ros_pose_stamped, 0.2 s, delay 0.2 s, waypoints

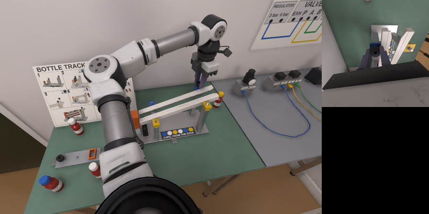R 692 -283 223, 0 0 -100, -98 -21 0, 25. Base. Camera 247 -17 626, 64 -14 -75, -21 -98 0
pose: {position: {x: 0.6918, y: -0.2832, z: 0.2229}, orientation: {x: 0.779, y: -0.628, z: 0.000, w: 0.003}}
gripper: {position: 0.0252}
base: {forward: 0.0000, left: 0.0000, turn_left: 0.000}

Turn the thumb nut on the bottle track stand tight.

pose: {position: {x: 0.6921, y: -0.2824, z: 0.2233}, orientation: {x: 0.412, y: -0.911, z: 0.005, w: 0.004}}
gripper: {position: 0.0152}
base: {forward: -0.0001, left: 0.0002, turn_left: 0.000}
